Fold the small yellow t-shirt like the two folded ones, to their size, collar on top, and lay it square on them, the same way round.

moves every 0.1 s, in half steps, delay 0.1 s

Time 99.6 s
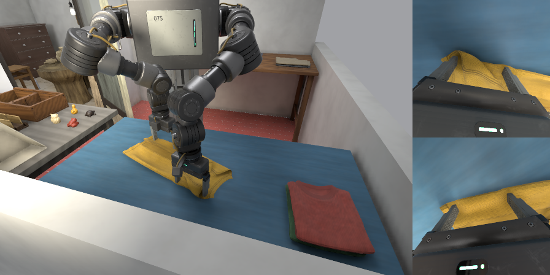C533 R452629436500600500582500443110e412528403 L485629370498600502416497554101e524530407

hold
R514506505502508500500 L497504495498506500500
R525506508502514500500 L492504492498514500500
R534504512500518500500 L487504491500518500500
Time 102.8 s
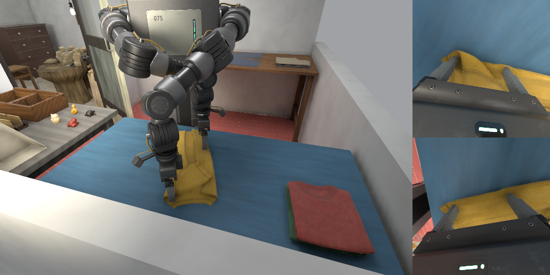C533 R493629439499600500514500401110e445534414 L468629371500600503481497598101e503532412

hold
R502486500 L498494500
R502468500 L500484500
R500456498 L500478500
R491454496500502500494e489462488 L502474500498500500495
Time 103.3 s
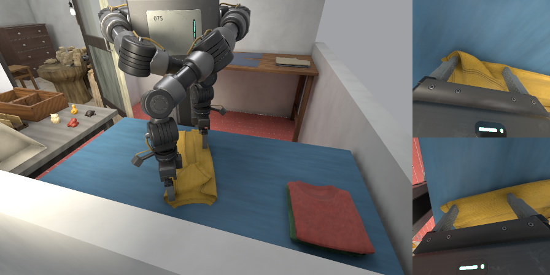C533 R494627439500600500514500401110e445533414 L468628371500600503481497598101e503531412

R475452490e475458481 L502472500
R458454481500500500488 L506472501500502500494
R448462474 L510474500500502500500
R442472467502500500495e444464474 L518474498500502500495
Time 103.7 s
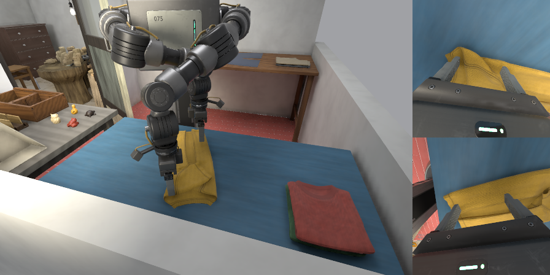C533 R490618437500600500513500401098e441525411 L468623371500600502482498598092e507527410

R439484459e436466474 L524474496
R434490450500500500494 L528474495500502500495
R432496440 L532482496
R432496432500500500494 L532488496500502500494
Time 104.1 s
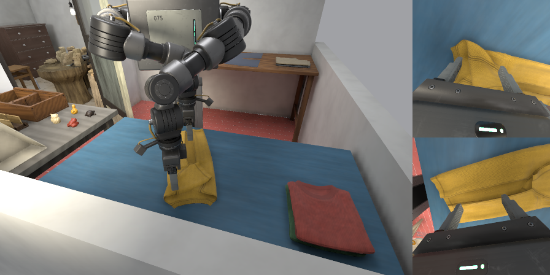C533 R478614430500600500513500401087e429519406 L472618370500600502483498598082e512522408

R438498424 L534492494
R446498421500500500494 L535492493498502500495
R462498421 L541494490
R479500421500500500494 L545494491500502500495
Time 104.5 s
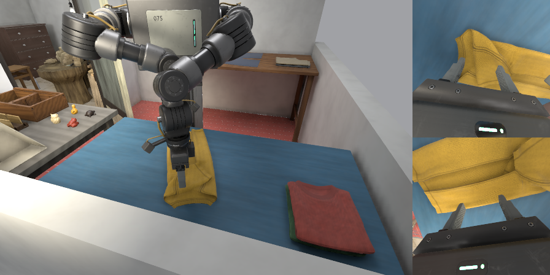C533 R466613416500600500513500401075e414517402 L478616369500600502484498599071e518520407

R493502419 L547496489
R498504416500500500494 L549496488500502498495
R501506411e508494500 L547498489
R503506411498500500495 L543498490498500500495
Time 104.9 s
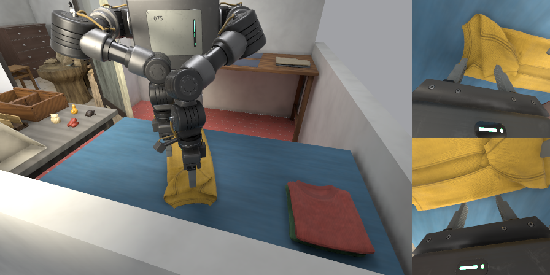C533 R463613401500600501514501401063e409517402 L487615367500600501485499599061e525519406

R507506410 L538498489
R507506412498500500494 L536500489500502500495
R510508415 L533502490
R509508420500500500494 L529504491500502498495
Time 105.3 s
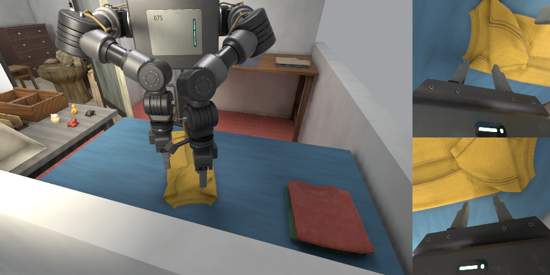C533 R464615384500600500514500401052e413517402 L495615365500600501485499599051e531518406

R512506423 L525506492
R511506425 L523506492498502500500
R511506427 L519506493
R509508434 L514506497
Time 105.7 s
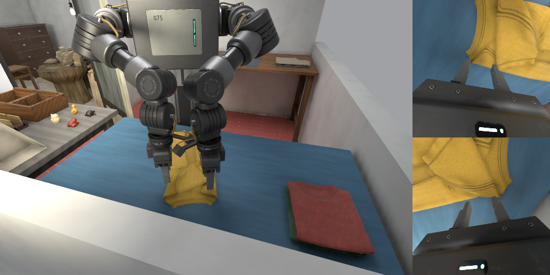C533 R466616369500600501514501401046e424520404 L500616363500600500486500599046e534518406

R506502455 L508504498
R503500479
hold
hold
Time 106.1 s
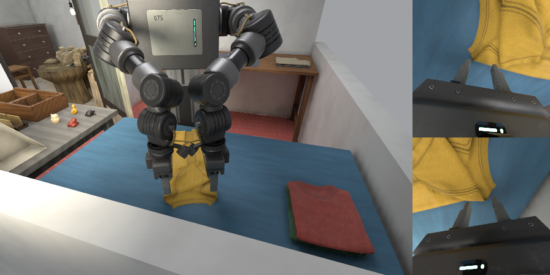C533 R467617360500600501514501401046e434524408 L502617362500600500487500599046e535519406

hold
hold
R500514500 L500514500502500500500
R500528502 L500528500
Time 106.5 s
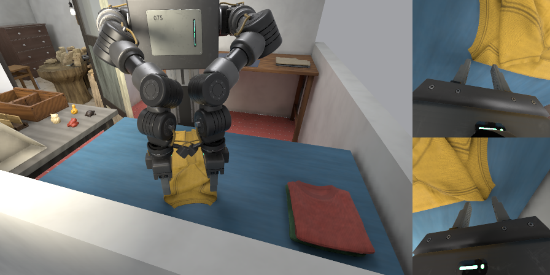C533 R467617360500600500514500401046e434525408 L502617362500600500487500599046e535519406

R500538502502500501500e522532513 L500538502504500499500
R500536502504500501500 L500536502504500501500
R500534502504500501500 L500532502
R502528501504500499497 L502528501502500501497
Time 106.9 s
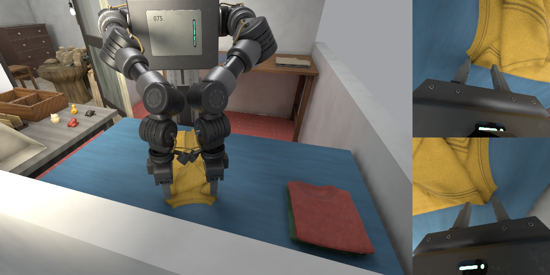C533 R467623360499600502514502401046e438530410 L502623363500600502487498599046e533524406

R500526502 L500526502502500501500
R502522501502500500500 L500522500
R500518502 L500520500502500500500
R502514501502500501500 L500514500
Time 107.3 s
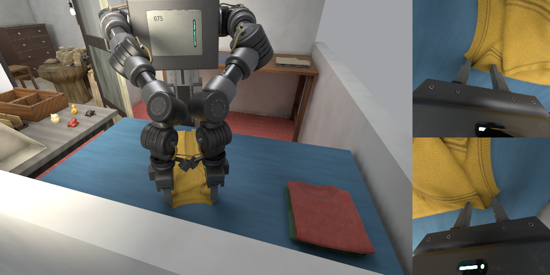C533 R468628360500600504514504401043e441536412 L502628363499600504487496599043e531528407

R500510500e503508505 L502510500
R500510500e500502500 L500508502
Re493496496
L500506500e498494499
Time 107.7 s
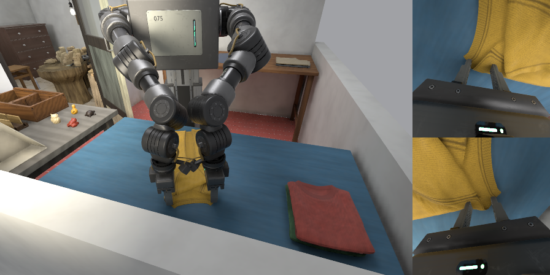C533 R468629361499600505514505401043e443538414 L502629363499600504487496599043e529530407

Le498496499
hold
hold
R500508502500500500497 L500506502502500500497
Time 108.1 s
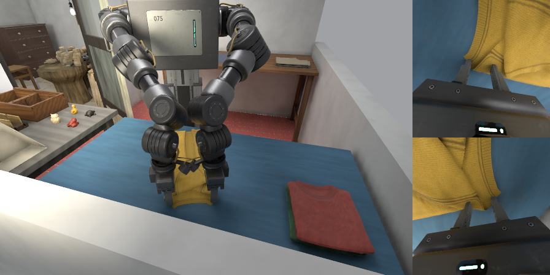C533 R468629361499600505513505401043e443537413 L502629363499600504487496599043e529529407

R499508504500500500493 L499506504502500500493
hold
R499508504500500500490 L499506506500500500494
R499508504
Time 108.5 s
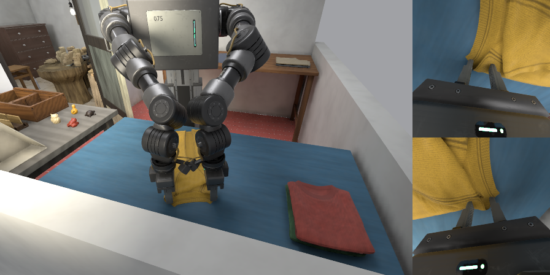C533 R468629361499600506514506401031e442537413 L502630363500600505487495599033e529529407

R499508504500500500497 L499506504502500501496
R499508504502500500500 L499506504
R499508504502500500495 L499506506502500500495
R499508506 L499506506
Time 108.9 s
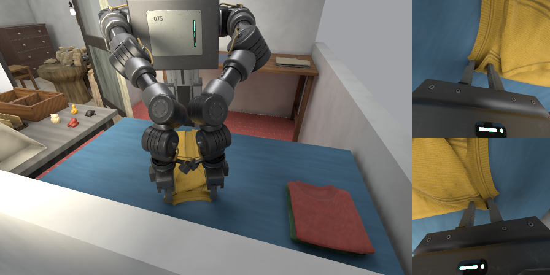C533 R467629362499600506514506401024e441536412 L502630364499600506487494599024e529529407

R499508506500500500496 L499506504502500500496
R499508506 L499506504
R499508504502500501495 L499506504502500501495
R499508506 L499506506
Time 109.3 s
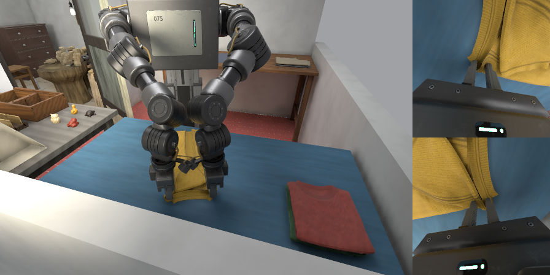C533 R467629363499600507514507401016e440535412 L502629365500600507487493599016e529529407

R499510506502500501496 L499506506500500502496
R499508506 L499506506
R499508506500500500495 L499506506502500500495
R498508507502500500500 L499506506
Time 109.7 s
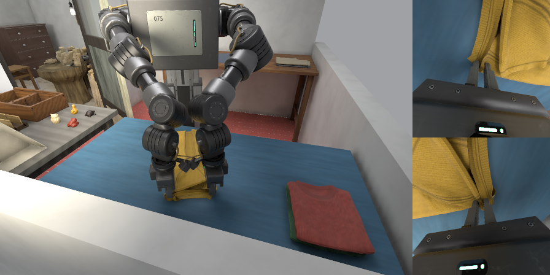C533 R467629364499600508513508401007e441535412 L502629366499600507487493599008e531529407

R498510507
R499510504502500500495 L501506504
hold
hold
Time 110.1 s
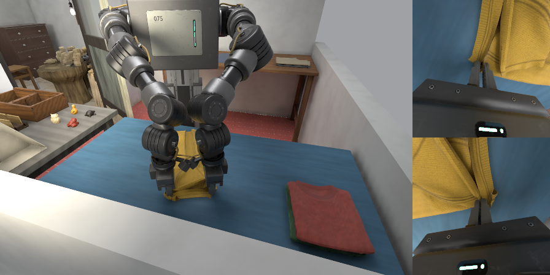C533 R467629365499600509513509401002e440534411 L502629367499600508487492599008e531528407

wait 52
R499502502 L500498502
R499492502 L500490502
R499484504498500500500 L501480504
R499474506496500501500 L499470506496500501500
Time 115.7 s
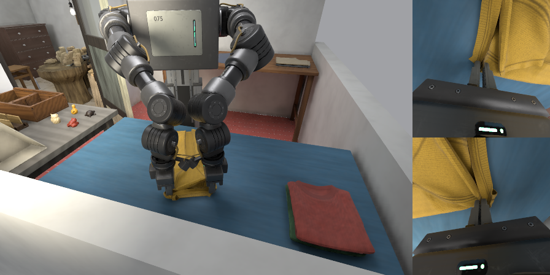C533 R467629365499600509513509401002e439533411 L502629368499600508487492599007e532528407

R498462511494500499500e455462478 L499462513494500499500
R497454515491500498500e438456474 L500454516489500498500
R496448519489500498500 L499450523489500498500
R496448524489500498500 L498448527489500498500
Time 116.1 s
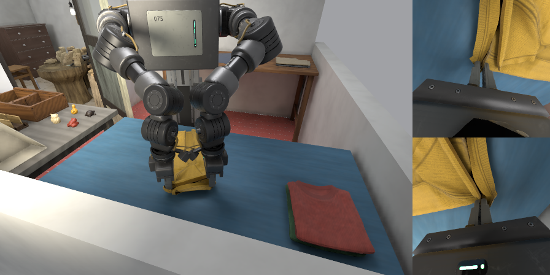C533 R467623367499600505513505401002e431526407 L502622369499600504487495599007e537522406

R497446530489500498500 L498448533491500498500
R496446536491500498500 L497448538491500498500
R495446540491500498500 L498448542491500498500e532456506
R494448543491500498500e460448495 L497448546489500498500e527452508
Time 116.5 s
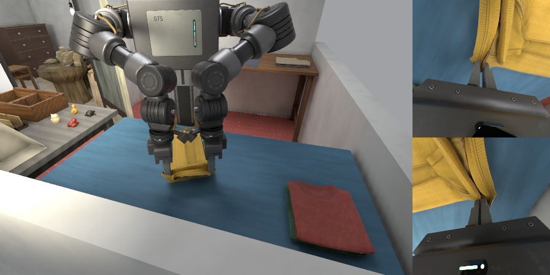C533 R466612372500600497513497401002e419517403 L501612375500600498487503599007e545514407

R495450547489500498500 L495450548489500498500
R493456549492500500500 L493456549492500500500
R496470534494500499500 L496470534496500499500
hold
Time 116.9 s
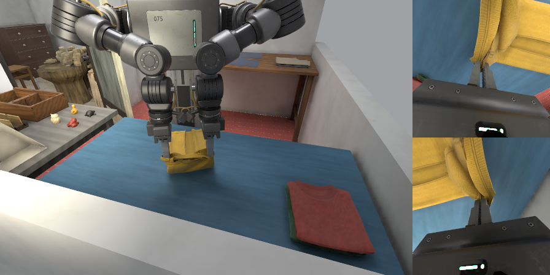C533 R465603380501600491513491401002e412508403 L500603384501600490487510599007e550506409

L500500502
R500502498
hold
hold
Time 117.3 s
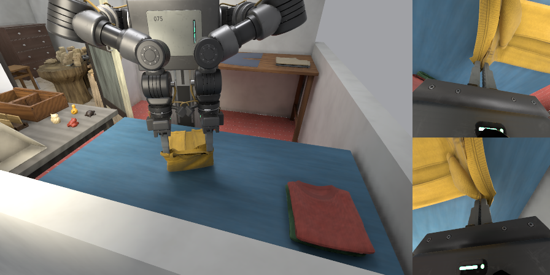C533 R465601382501599490513490401002e411507403 L500601386502599490487510599007e550504409

hold
R500500502 L499500502
L500500502
hold
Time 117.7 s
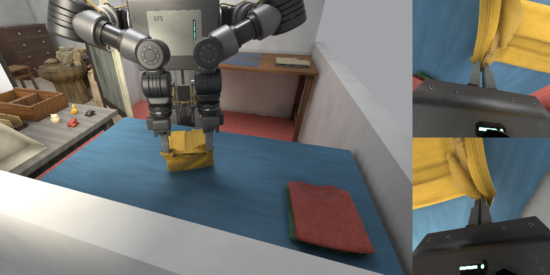C533 R465601382501599490513490401002e411507403 L500601386502599490487510599007e550504409

hold
hold
hold
R498484517498500500500 L498484517498500500500
R494468534496500499500 L494468536496500499500
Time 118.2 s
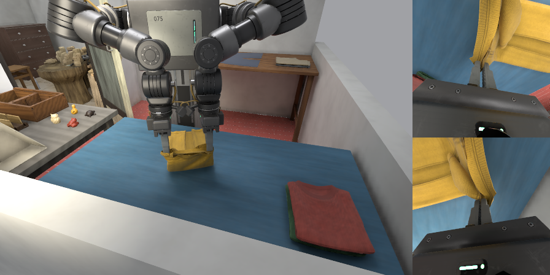C533 R465601383501599490513490401002e411507403 L500601386502599490487510599007e550504409

R493456547494500499500 L493456549494500499500
R492456551494500499500 L492456551494500499500
R493458549 L493460549496500499500
R492464545496500501500e493464506 L495464547496500499500
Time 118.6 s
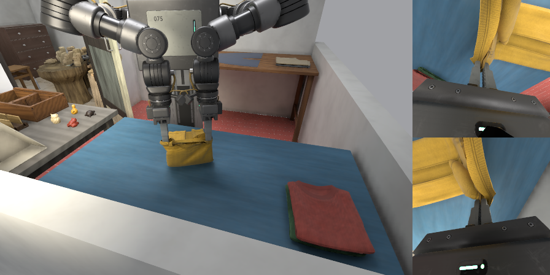C533 R464594390502599486513486402002e408502403 L499594394502599486487514598007e552499410

R494468545496500499500e500456510 L494468545496500499500e491462506
R494472545496500499500e507448513 L492472545496500499500e482456509
R494478545496500499500e507458511 L492478545496500499500e473452509
R493484541496500499500 L493486541496500499500e475462506
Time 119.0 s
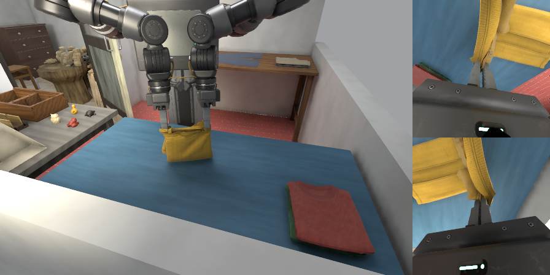C533 R463588398502599483513483402002e407494405 L498588402502599483487517598007e550492411

R495494532496500499500 L495492532496500499500
R497498523496500499500 L497498523496500499500
R499500513 L499500513
R499500506498500500500
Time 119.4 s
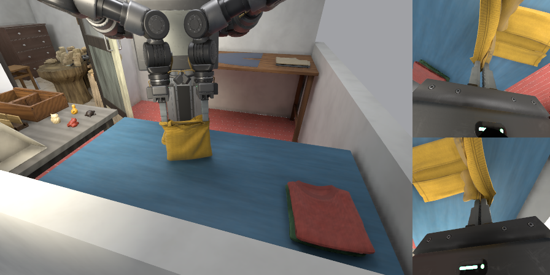C533 R462586405503598480513480403002e408490406 L497586409503598480487520597007e546487412

L500500502
hold
hold
hold
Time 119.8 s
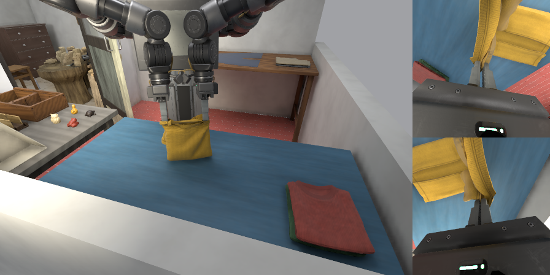C533 R462586406503598479513479403002e409490406 L497586410503598479487521597007e545487412

hold
R500500500 L500500500
hold
L500500498
hold
L500500500
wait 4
R500500498
L500500498 B499500500
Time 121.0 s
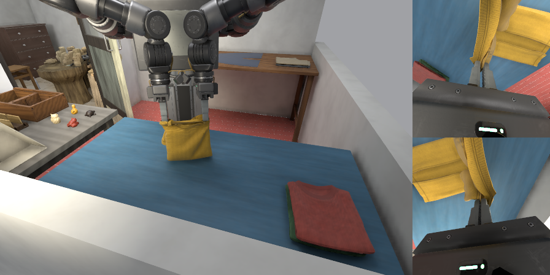C533 R462586406503598480513479403002e409490406 L497586409503598479487521597007e545487412

R501500496 L501500496 B498500500
R501498494 L501500494 B496500500
R500498490 L500498492 B495500500
R499498488 L499498488 B494500500
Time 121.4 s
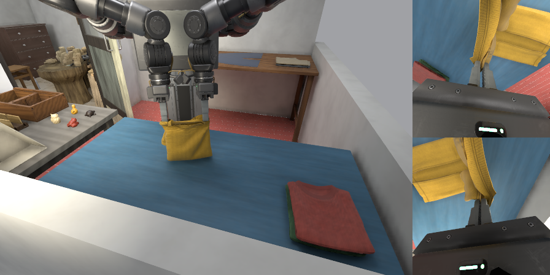C533 R462586406503598480513479403002e408490407 L497586409503598480487521597007e546487413

R501500485 L500498484 B493500500
R502500481 L502500481 B491500500
R501500477 L501500479 B490500501
R501500477 L501500477 B489500501
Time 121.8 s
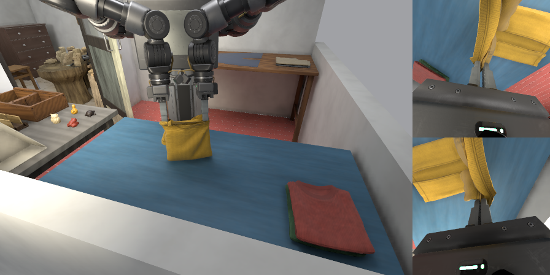C533 R462586406503598480513480403002e408491409 L497586409503598480487521597007e546488416

R500500475 L500500475 B488500500
R502500473 L502500473 B486500500
R501498469 L501498471 B486500500
R501498469 L501498469 B485500500
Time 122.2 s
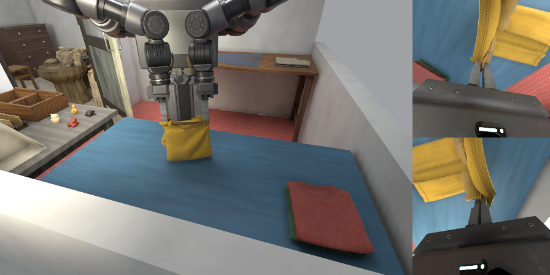C533 R462586406503598480513479403002e406492414 L497586410503598480487520597007e547489420

R501498469 L502498467 B484500500
R502500465 L502500465 B483500500
R502500465 L502500465 B483500501
R502500465 L502500465 B483500501
